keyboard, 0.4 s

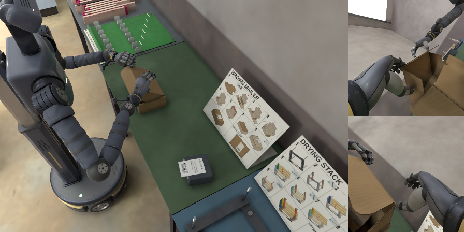R -133 933 950, 45 55 70, 10 -81 58, 57, tips 15 11 125, 21 83 125, 4 83 125, -12 83 122, -27 86 109. L -246 990 1134, 84 33 -42, -10 87 48, 56, tips 15 -11 124, 21 -83 125, 4 -82 125, -12 -83 122, -27 -85 109. Base. Camera 1933, 0 79 61, 100 0 0

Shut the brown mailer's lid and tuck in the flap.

R> a3 r15 w33 k8 e11 j9 L> x1
